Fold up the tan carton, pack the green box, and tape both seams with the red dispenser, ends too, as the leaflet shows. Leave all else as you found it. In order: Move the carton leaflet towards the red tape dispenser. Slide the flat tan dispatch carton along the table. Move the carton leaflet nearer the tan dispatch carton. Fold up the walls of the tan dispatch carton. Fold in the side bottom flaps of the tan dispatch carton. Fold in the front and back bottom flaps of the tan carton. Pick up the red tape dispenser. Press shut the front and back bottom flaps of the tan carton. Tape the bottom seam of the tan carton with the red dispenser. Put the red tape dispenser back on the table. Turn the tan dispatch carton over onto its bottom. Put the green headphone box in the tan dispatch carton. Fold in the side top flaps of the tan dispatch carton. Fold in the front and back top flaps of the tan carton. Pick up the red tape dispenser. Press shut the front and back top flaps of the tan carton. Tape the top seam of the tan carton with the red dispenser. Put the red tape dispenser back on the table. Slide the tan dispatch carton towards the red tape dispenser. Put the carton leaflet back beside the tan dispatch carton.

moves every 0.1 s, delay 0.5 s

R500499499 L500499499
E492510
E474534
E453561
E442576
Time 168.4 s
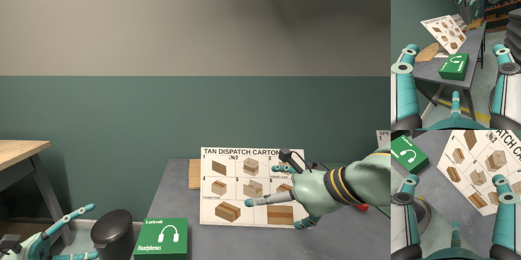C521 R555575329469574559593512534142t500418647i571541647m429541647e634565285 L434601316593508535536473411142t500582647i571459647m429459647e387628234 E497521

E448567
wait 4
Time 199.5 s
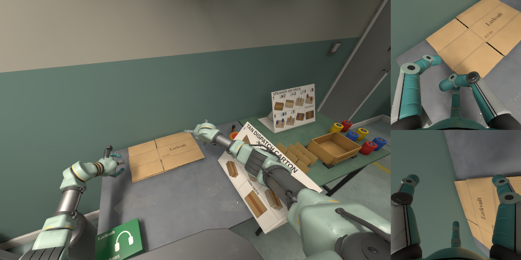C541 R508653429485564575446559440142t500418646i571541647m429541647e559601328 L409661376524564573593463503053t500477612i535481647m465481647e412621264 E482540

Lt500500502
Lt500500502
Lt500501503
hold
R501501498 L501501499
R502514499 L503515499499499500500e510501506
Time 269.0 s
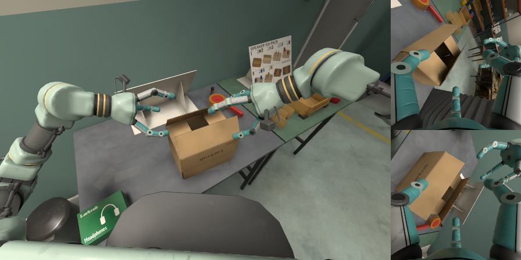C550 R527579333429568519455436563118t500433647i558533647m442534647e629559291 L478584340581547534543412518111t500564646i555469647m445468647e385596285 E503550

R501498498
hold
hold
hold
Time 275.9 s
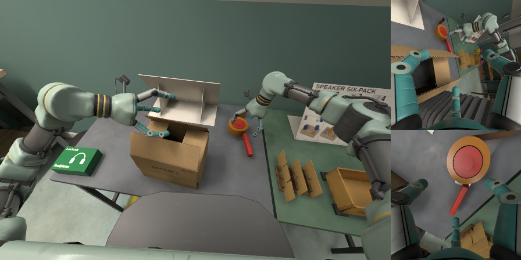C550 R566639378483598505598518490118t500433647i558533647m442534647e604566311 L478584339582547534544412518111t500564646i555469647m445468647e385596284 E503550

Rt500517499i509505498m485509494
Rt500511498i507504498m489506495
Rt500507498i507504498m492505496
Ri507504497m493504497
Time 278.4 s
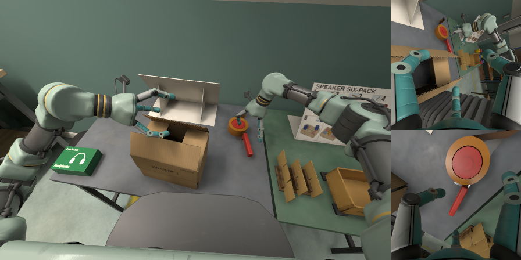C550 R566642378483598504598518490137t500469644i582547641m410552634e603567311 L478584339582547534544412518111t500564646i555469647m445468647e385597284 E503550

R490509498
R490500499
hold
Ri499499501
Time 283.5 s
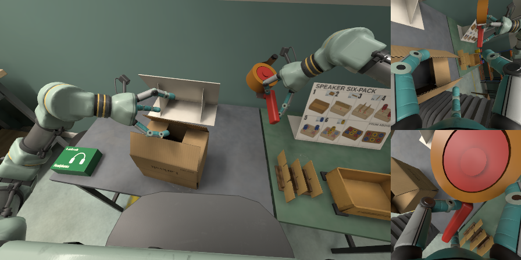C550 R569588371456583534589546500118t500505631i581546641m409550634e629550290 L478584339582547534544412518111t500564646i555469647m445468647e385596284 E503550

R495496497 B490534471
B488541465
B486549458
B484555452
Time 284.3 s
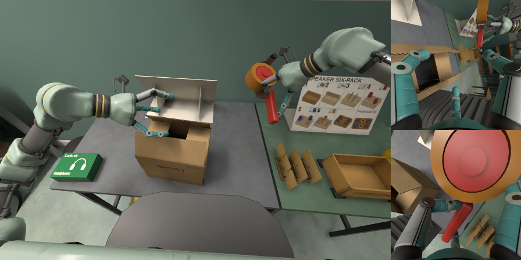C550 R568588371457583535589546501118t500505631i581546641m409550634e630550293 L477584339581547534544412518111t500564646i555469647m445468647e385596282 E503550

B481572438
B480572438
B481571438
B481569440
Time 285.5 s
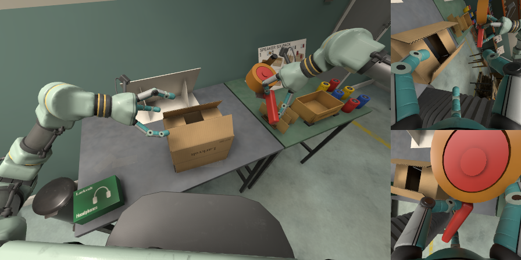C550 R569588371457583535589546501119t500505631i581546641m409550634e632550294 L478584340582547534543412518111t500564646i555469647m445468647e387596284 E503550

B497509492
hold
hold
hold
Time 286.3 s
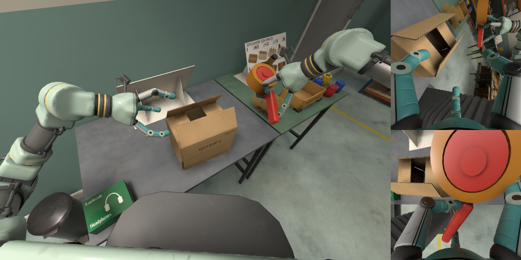C550 R569589371457583535589546501118t500505631i581546641m409550634e630550290 L478584340582547534544412518111t500564646i555469647m445468647e385596285 E503550

hold
hold
hold
hold
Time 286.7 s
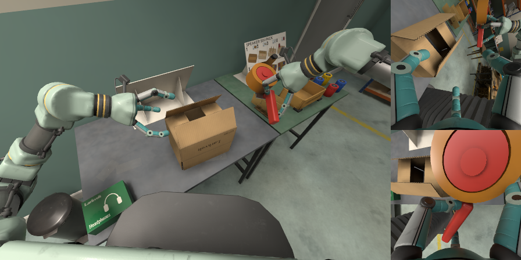C550 R569589371457583535589546501119t500505631i581546641m409550634e629550290 L478584339582547534544412518111t500564646i555469647m445468647e385596284 E503550

R505495508510494493500 L501499501i500499500
R510493517519488486500 L503499503t500504500i503498500m497498500
R514491524526483480500 L505499506
R515490525527481479500 L506499506t500503500i503498500
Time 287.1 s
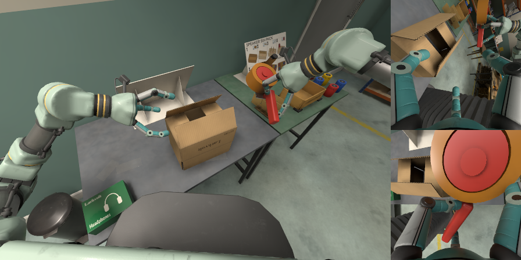C550 R569589371457583535589546501119t500505631i581546641m409550634e629550290 L478584339582547534544412518111t500564646i555469647m445468647e385596284 E503550

R515488524527481478500 L506499506
R514486523526482477500 L506499506
R512484521525482476500 L506499506
R511483520524482475500 L506498506
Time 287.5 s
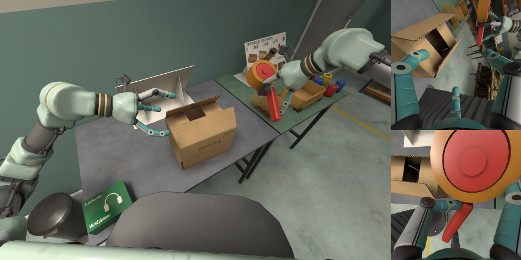C550 R571588375462582542592536514118t500505631i581546641m409550634e629550290 L479584340582547534544412518114t500566646i556468647m444468647e385596285 E503550

R509482519524482474500 L505499506500499500500
R509481518523483474500 L505499506
R508481516522483473500 L505499506
R507481515521484473500 L506498506
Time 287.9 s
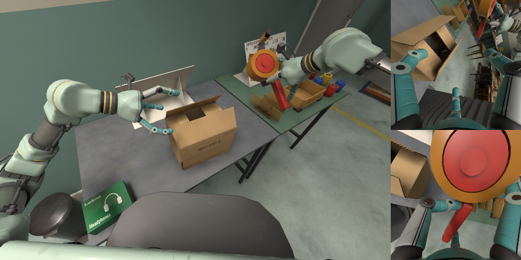C550 R576584385471576559591502541118t500504631i580546641m408550634e629552290 L481584343582547533544412518118t500567646i558466647m442467647e387597287 E503550

R505481514521484472500 L506499506
R504480513521484472500 L505499506
R503480511520485471500 L505499506
R502480509519486470500 L505499506
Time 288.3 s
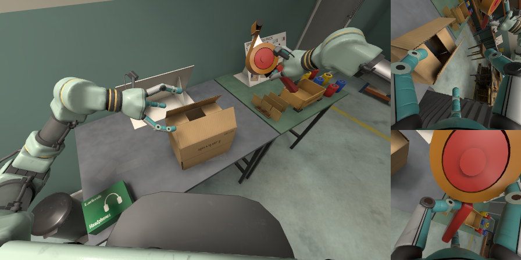C550 R580579392479565573575462555118t500504631i580545641m409550634e629554290 L483584346581547534544412519118t500567646i558466647m442467647e389597290 E503550

R501481508518486470500 L506499505
R500482507518487469500 L506499505
R499483505518487469500 L505499506
R497484504518488469500e500499500 L505499506
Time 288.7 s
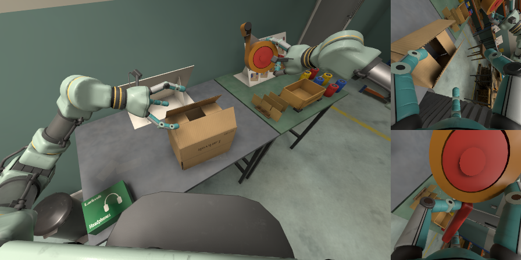C550 R582572398484552584544428553118t500504631i581545641m409550634e629556290 L485584348581547534544412519118t500567646i558466647m442467647e392597292 E503550

R496485503517488469500 L505499506501499500500
R495485502517489468500 L506498506
R494488500516490467500 L505499506
R493491499516490467500 L505499506
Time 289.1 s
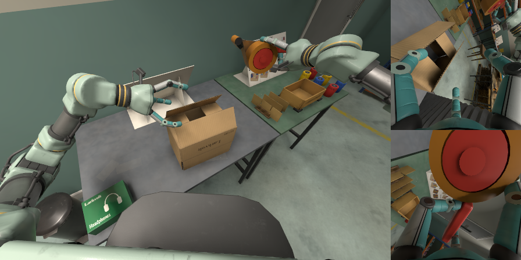C550 R583566402486538591504408539118t500504631i581545641m409550634e629556290 L487585351581547534544412518118t500567646i558466647m442467647e394597295 E503550

R492495497515490467500 L505499506
R490498496515490467500 L506499506
R489505493514491467500 L506499506
R488513491513491467500 L505499506
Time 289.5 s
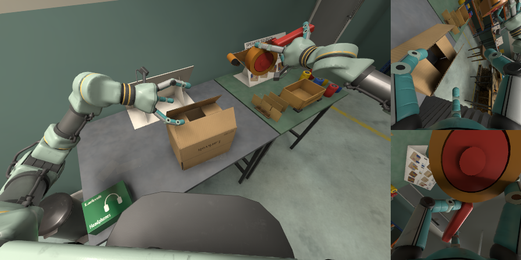C550 R582562404485524596463409517117t500504631i581545641m409550634e630556289 L489585353581547535543412518118t500567646i558466647m442467647e396597296 E503550

R488530487509491471500 L505498506
R489542484505492477500 L505498505500499499500
R492535486502495486500 L504498503
hold
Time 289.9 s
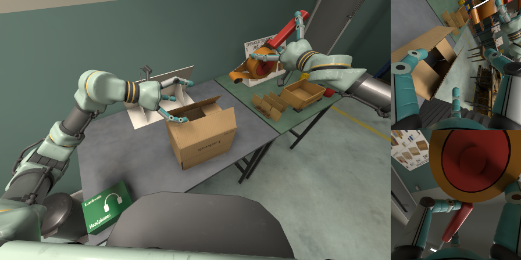C550 R579561403480513597429430495117t500504631i581545641m409550634e631557288 L491585356581547535543412518118t500567646i558466647m442467647e398597298 E503550

R498502497500499499500 L499499499500500500500
hold
R499497499
hold
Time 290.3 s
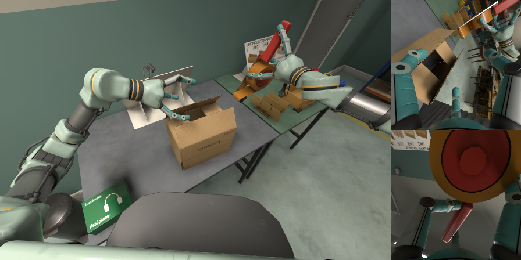C550 R575572399474511596411459481118t500504631i581545641m409550634e632562286 L493585359581547535543412518118t500567646i558466647m442467647e401597300 E503550

hold
hold
hold
L499498499
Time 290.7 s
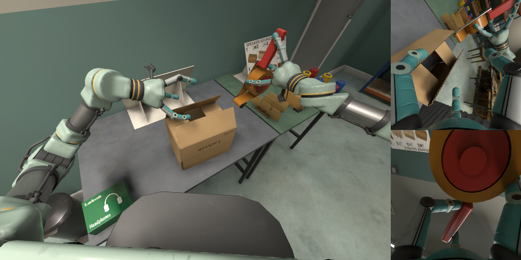C550 R574575398473511596410462480118t500504631i581545641m409550634e632564285 L494585359581547535543412519118t500567646i558466647m442467647e401597301 E503550

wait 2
R494500494500500502500 L495499497
R489505491500500504500 L491501495
R487519490500499504500 L491516495
R489532493e493527501 L494532496
R493543495e492531500 L498545498
R494545496 L500548499
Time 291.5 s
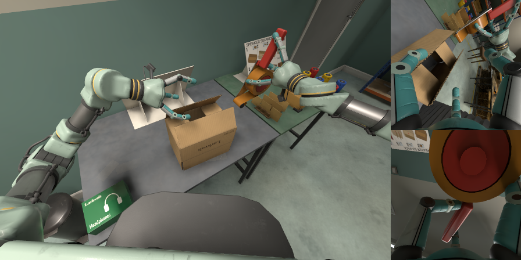C550 R575575398473512596410461480118t500504631i581545641m409550634e632564285 L493585359581547535543412519118t500567646i558466647m442467647e401597301 E503550

R495541496 L500546499
R494534496 L500542498
R494521496 L499536498
R493509496 L499529498e507515489
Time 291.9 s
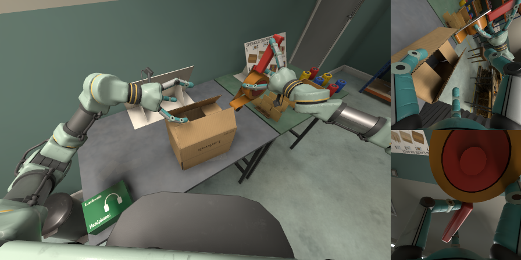C550 R571580396472511596412458479118t500504631i581545641m409550634e631570284 L491590358581547535543412519118t500567646i558466647m442467647e399600297 E503550

R491501495499500502500 L500523499i498496500m501495500e507512492
R489499495498500504500 L501520499i498493500m502490500
R488500494496500507500 Li498489500m502486500
R488500495496500508500 Li498486500m502484500
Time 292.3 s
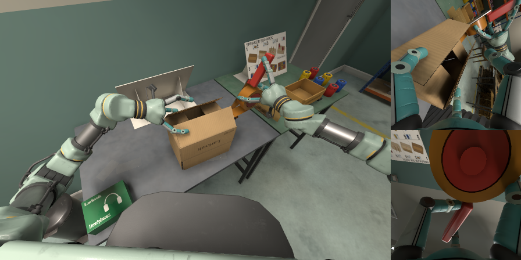C550 R569595395472511595412458479118t500504631i581545641m409550634e628580283 L491605358581546535543411518119t500567646i560469647m440470646e399607290 E503550

R490500495496500508500 L502510498i498483500m501482500
R491500496i499509499m499501499 Li498482500m500482500
Ri498512499m497499498 Li498480500m500482499
Ri499512498m496497498 Li498480499m498484498
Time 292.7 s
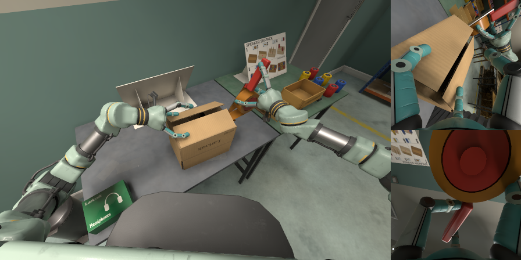C550 R567598394472511595412456479118t500504631i581545641m409550634e627583284 L491611359581546536542411517114t500567646i561478646m441477646e401611288 E503550

Ri500503499m495491500 Li498479499m498483498
Ri501498500m497490502 Li499478499m498482498
Ri501496500m499489504 Li499478498m498482497
Li500478498m497482497
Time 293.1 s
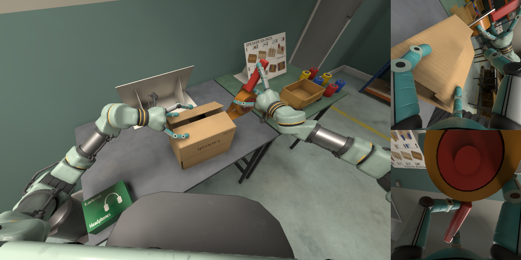C550 R565598393473512595414452482116t500503632i581540642m411555634e626584284 L490612359581546537543411517114t500567646i560478646m442473647e400611288 E503550

Li500478497m497483497
R493495497498499504500 Li500477497m497482497
R492487497499499503500 Li500476496
R490479496499499501500 Lm496482497
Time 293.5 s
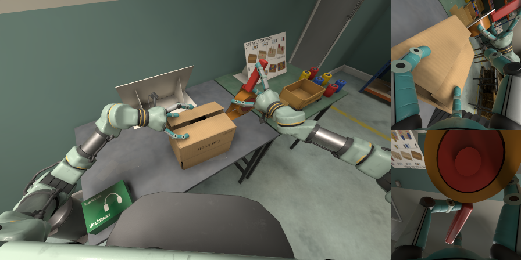C550 R565599393473512596414452481121t500505630i580550641m411559631e626584284 L491612359581546537543411517115t500567646i559474647m443470647e400611287 E503550

R490474496500499501500
R490472495500499500500
R491473496 Li502481496
R490473495500499499500 Li502482496
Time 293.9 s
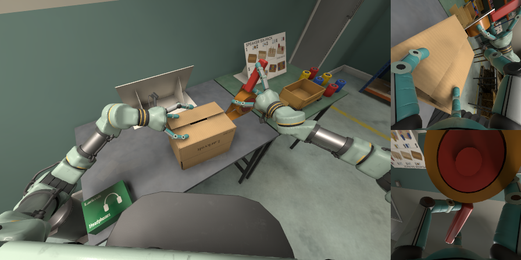C550 R564598393473512596414452481120t500505630i581547641m411559632e626584284 L491612359581546536542411517116t500567646i557469647m443468647e400611287 E503550

R489475495502499496500e500483508 Li503482496
R487476494504499492500 Lm496482497
R487478494504499490500 Li503483496
R483478492505500488500 Li504483496
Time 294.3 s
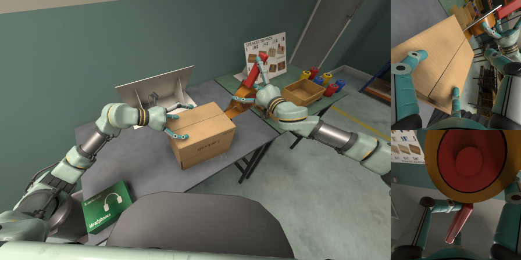C550 R563591393473511596413455480120t500505630i581547641m411558632e627580285 L491612359581546536542411517117t500567646i556465647m442467647e400611288 E503550

R475479488507500484500i501495502m500494502 Lm495482496
R467481485509500482500i501490504m500492503
R465490484508500483500i499486505m500490504 Li505484496
R465498484507500486500i495484507m501488505
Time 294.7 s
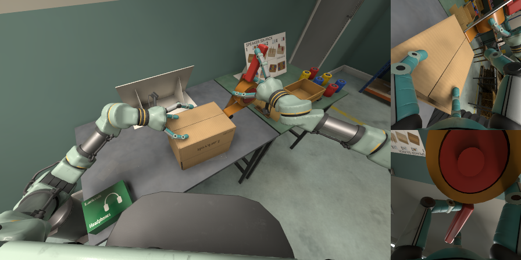C550 R561583392473509596410463478121t500506629i581547641m411557632e628574287 L491612359581546536542411517117t500567646i556465647m442467647e400611288 E503550

R465501483505500490500i493483507m501487505
R461502482503500493500t500514484i496488505m502486506e479510518 Li505485496m494482495
R458503481502500495500e475511520 Li506485496
R457504481501500496500
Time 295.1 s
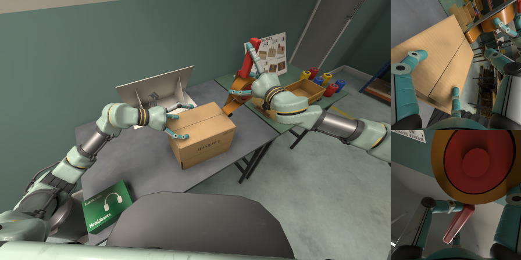C550 R554576388474506596405482476124t500507628i583552638m409554632e626571291 L491612359582545536542411517117t500567646i557465647m443467647e401611288 E503550

R458504481501500495500
R461504482501500495500 L498503499i506486496m493482495
R467504485501500495500 L497488502
R475504488501500495500 L492477510499500500500i506486497m492482496
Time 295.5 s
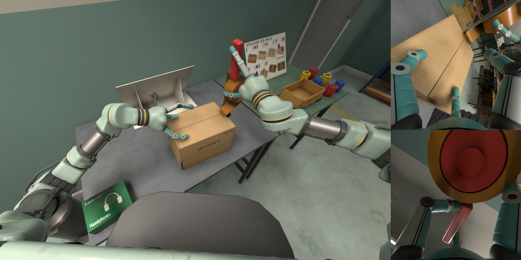C550 R542575383475502597403499475119t500504631i581545642m408552633e620574297 L491612359582545536542411517118t500567646i557465647m443467647e401611288 E503550

R481504491 L484478524501500496500
R485504491500499497500 L478485536504500492500i500504501m498499500
R487504492500499497500e489502506 L475495543505500490500i496511503m505511503
R488504492e490501506 L474497545505499489500i495513503m507514504
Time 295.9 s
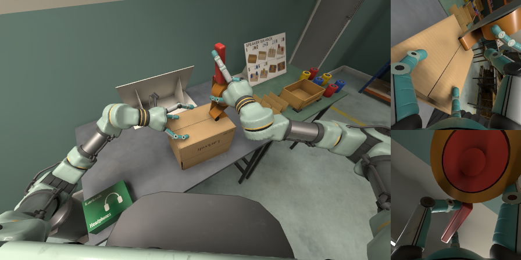C550 R528574376476500597403504476120t500504631i581547641m407550633e611578303 L491612359582545536542411517118t500567646i558465646m443466646e401611288 E503550

R487504493500500497500 L474499546505499489500i496509502m505513503
R488504493500500497500 L477501541505499490500
R487504493501500497500 L484509528503500493500
R487505492501500497500 L492517513
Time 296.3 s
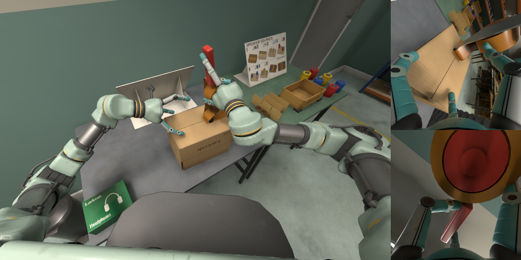C550 R521574372476500597403509476120t500504631i582547641m407549633e605581306 L487607365583542536539409517136t500567646i563453644m436450643e401608291 E503550

R487505492501500496500 L498523503501500499500m500501500
R482505489501500496500 L500522499
R472506485501500494500 L501514499
R461507480502499493500
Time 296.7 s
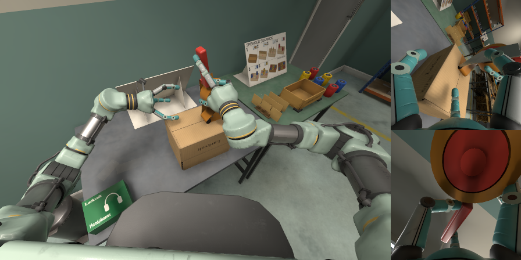C550 R517574370476499597404512476120t500504631i582547641m407549633e601581308 L478606381588529538527404512120t500567646i559465647m441465646e404607295 E503550

R455509478502499492500e454514511 Lm500495500
R454509478502499492500 Lm499494500
R454510478502500492500 Lm499493500
R453510477502500492500
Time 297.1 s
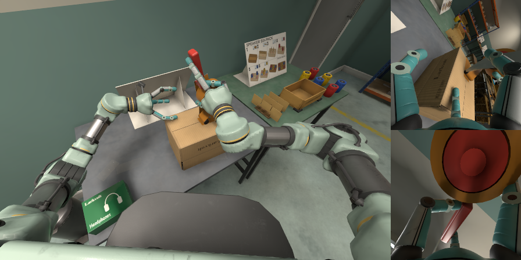C550 R513574368476498597404517477120t500504631i582547641m407549633e596584310 L476612385589525538523403510118t500567646i558466647m441468647e407609295 E503550

R453510477502500492500 Lm499492499
R453510477502499493500m503502500e450512499 Lm499491499
R454510477501499493500m501504498e451510497 L502502499m499490499
R454509477501499494500m500503498e451508495
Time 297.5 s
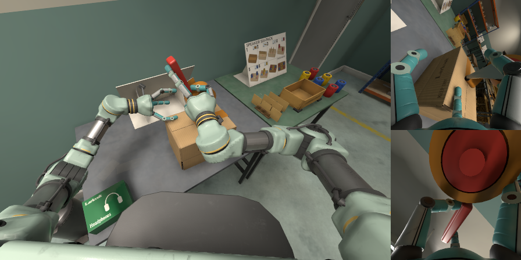C550 R499574362475495597406527477119t500504631i582545642m407550633e582588314 L476614385589525538523403511117t500567646i558466647m441473647e408610295 E503550

R454507477502500494500i495494504m500494502e451508493 Lm499489499
R457506478502500493500i494494504m501488505e454505493 Lm499488499
R463505481503500491500i493492505m504486508 Lm499487499
R469503484504499490500 Lm499486499
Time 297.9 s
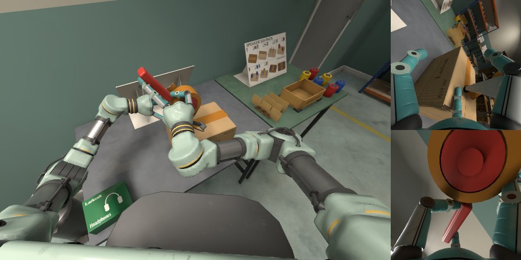C550 R483575354475493597410539480120t500504631i582543642m408554633e564593315 L476614385589525538523403511117t500567646i558466647m441472647e408610295 E503550

R473502486505499489500
R477502487504500490500 Lm499485498
R482506490504500491500m497495501 Lm499484498
R487511491503500493500i493488506m497492502
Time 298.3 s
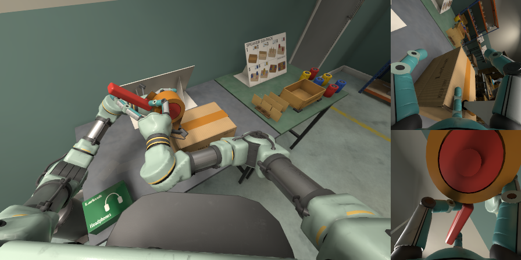C550 R467578346474491596415549482122t500506630i584543641m412560631e547595313 L476614385589525538523403511117t500567646i558466647m441472647e408610295 E503550

R490515494503500494500m497489503 Lm500483498
R491516494503500494500 Lm500482497
R491516494504500493500m501487505 Lm500482497
R493514495504499491500i494487506m503487506 L501504499m500481497
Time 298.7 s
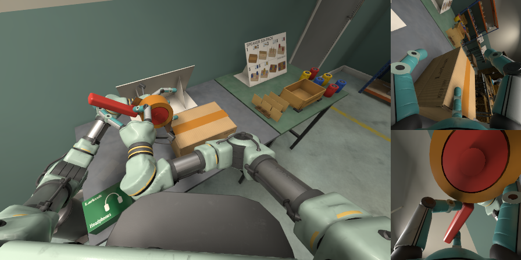C550 R457579341473490596422561484121t500506630i583546641m412555633e537594311 L477613385589525538522403511118t500567646i558466647m441471647e408609295 E503550

R499509498506499487500e500490505
R504504501507500485500e505486509 Lm499481497
R506500502 Lm499481497
Lm499480496
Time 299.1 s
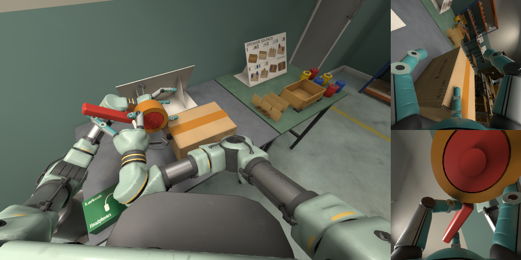C550 R452584339472489595427567487122t500506630i583547641m407553632e533596309 L477613385589525538522403511118t500567646i558466647m441470647e408609295 E503550

Lm497480496
Lm497479496
R503498501502500497500 Lm496479496
R503500501 Lm495479495
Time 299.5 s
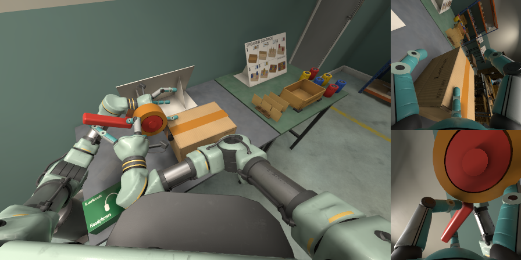C550 R450589338470486594436576490122t500505631i582551640m406548633e533594310 L477613385589525538522403512118t500567646i558466647m442469647e408610295 E503550

R503504501 Lm495478495
R503509501 Lm494478495
R503513501
R503514501 Lm494477494
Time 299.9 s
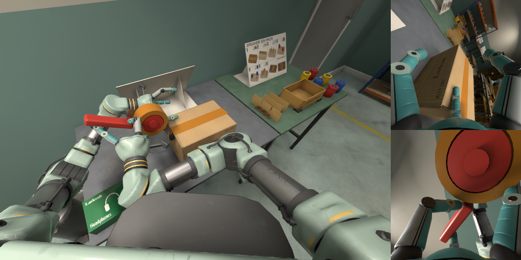C550 R451589338470486594438578492122t500505631i581552640m406547633e533594310 L477613386589524539521403512117t500567646i558466647m444469647e409610295 E503550

R503515501 Lm493477494
R503514501
R503514501
R506510502500500500500 Lm492476494
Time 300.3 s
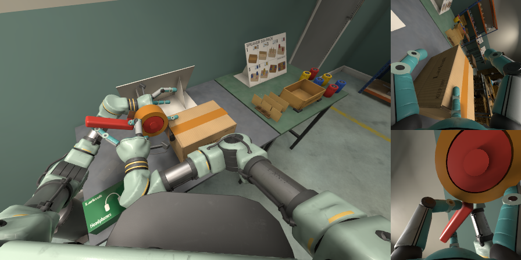C550 R451591338470486594438578492122t500505631i581552640m406547633e533594310 L477613386589524539521403512117t500567646i558466647m444468647e409610295 E503550

R511501505497500507500
R516492507494500514500e513502503
R519486508491500519500e515502503 Lm492476493
R519483508490500520500 Lm492476493
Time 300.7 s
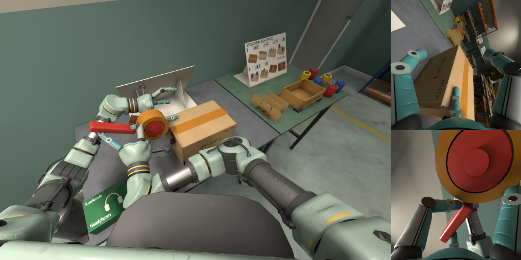C550 R451597338470486594438578492122t500505631i581552640m406547633e533597309 L477613386589524539521403512117t500567646i558466647m444468647e409610295 E503550

R518483508490500521500
R515478506492500519500 L500503497m492476493
R510465503494500514500 L499497497m492476493
R504451500496500510500e495489506 L498491496m491476493
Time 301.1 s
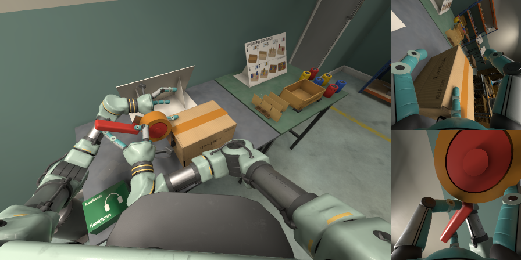C550 R454597340471488595430570488122t500505631i582550640m407549633e536599308 L477613386589524539521403512118t500567646i558466647m443468647e409610295 E503550

R501443499498501507500e488484507 L496486496
R504444498498500506500e489484507 L493484494
R516450498498500506500e500489507 L488483490m494484494
R529457499498500506500e512494507 L482482486m498492497
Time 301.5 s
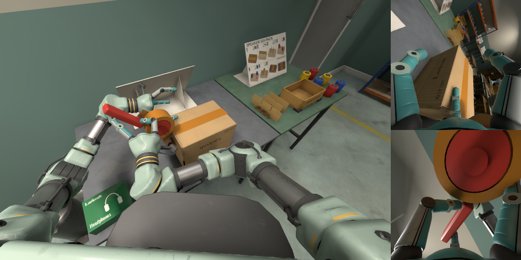C550 R460592343474493596415549480122t500505631i583549640m407549633e541601308 L477612385589524539521403512118t500567646i558466647m443466647e408610295 E503550

R540462500498500507500e520497506 L477482482m501499500
R546464500498500507500e523499504 L474482481m506515505
R548465499497500507500e523499504 L472482480m507519506
R548466499497501506500e520499503 L472483481m506516505
